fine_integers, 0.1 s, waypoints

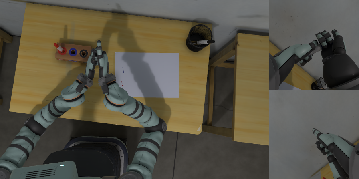R 589 -61 355, 43 89 16, 90 -42 -10, 0, tips 54 80 67, 19 40 48, 4 38 45. L 582 -146 286, 30 -95 13, -95 -29 10, 0, tips 54 -71 67, 19 -33 46, 4 -35 41. Base. Camera 362 -246 1398, 9 1 -100, 3 -100 0
58889,-6095,35531,-14052,-7788,-15531,0,5444,7980,6683,1935,3966,4790,424,3827,4508,58227,-14644,28588,13508,-8902,14248,0,5407,-7061,6704,1890,-3322,4566,444,-3496,4101,0,0,0

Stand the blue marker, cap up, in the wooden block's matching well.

58915,-6183,35796,-13788,-7598,-15627,0,4921,8294,6582,1942,4327,4584,387,4285,4309,58279,-14625,28202,13780,-9132,14132,0,5521,-6745,6998,1977,-3778,4318,392,-3722,4061,-17,35,5
